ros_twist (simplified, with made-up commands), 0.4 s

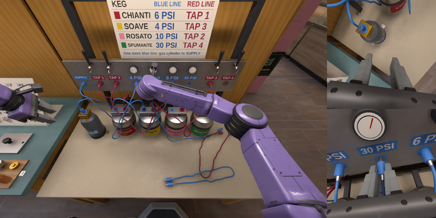R 669 59 325, 82 0 -58, 0 -100 0, 17. L 453 477 330, 31 -15 -94, -90 -37 -24, 38. Base. Head 1 48. Camera 129 1 739, 67 1 -74, 1 -100 0

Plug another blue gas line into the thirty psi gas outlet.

right_twist: {linear: {x: 0.017, y: -0.001, z: 0.001}, angular: {x: 0.00, y: 0.00, z: 0.00}}
right_gripper: {position: 0.000}
left_twist: {linear: {x: 0.000, y: 0.000, z: 0.000}, angular: {x: 0.00, y: 0.00, z: 0.00}}
left_gripper: {position: 0.038}
cmd_vel: {linear: {x: 0.000, y: 0.000}, angular: {z: 0.000}}
head: {pan: 0.00, tilt: 0.00}
